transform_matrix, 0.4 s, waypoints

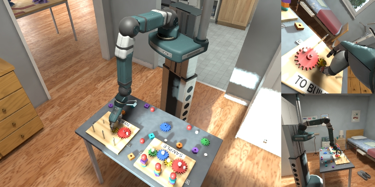R 553 144 68, 2 -5 -100, 94 33 0, 27, tips 16 18 124, 15 76 125, 7 43 68. Base. Camera 852 863 1020, -42 -61 -67, -82 57 -2
matrix: -0.329 0.944 0.021 0.553 0.943 0.330 -0.053 0.144 -0.057 0.002 -0.998 0.068; gripper: 0.027; thumb: 0.016 0.018 0.124; index: 0.015 0.076 0.125; middle: 0.007 0.043 0.068
base: 0.000 0.000 0.000

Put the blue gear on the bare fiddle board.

matrix: -0.542 0.841 0.014 0.411 0.840 0.542 -0.023 0.225 -0.027 0.000 -1.000 0.067; gripper: 0.028; thumb: 0.015 0.017 0.124; index: 0.015 0.077 0.125; middle: 0.007 0.043 0.074
